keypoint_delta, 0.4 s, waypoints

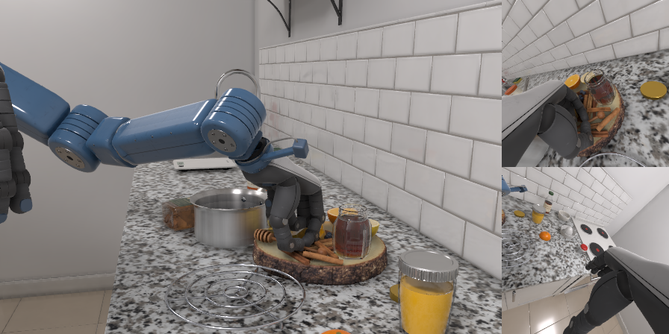R -292 116 472, 0 100 0, 83 0 -55, 136, tips 21 -15 175, 30 148 177, 6 149 178, -18 150 173, -40 147 146. L 90 317 806, 10 99 -4, -60 3 -80, 0, tips 24 -56 154, 28 -76 156, 8 -62 102, -14 -57 91, -30 -57 82. Camera 355, 0 20 98, 100 0 0

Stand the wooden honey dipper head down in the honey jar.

R500500500 L499498500501500499501500499t501494497i500505498m502500493r500499494l501498495
